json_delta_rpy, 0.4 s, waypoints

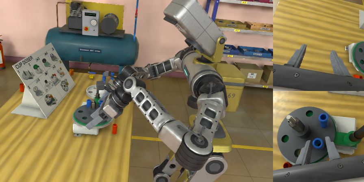R 487 -111 108, 60 23 -76, 36 -93 0, 34. L 479 260 241, 67 -6 -74, -8 -100 0, 60. Base. Camera 363 1054 761, -4 -90 -44, -100 0 9

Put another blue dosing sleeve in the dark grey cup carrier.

{"right": {"position": {"x": 0.6, "y": -5.0, "z": 47.2}, "rotation": {"roll": 0.1, "pitch": -0.4, "yaw": 0.6}}}
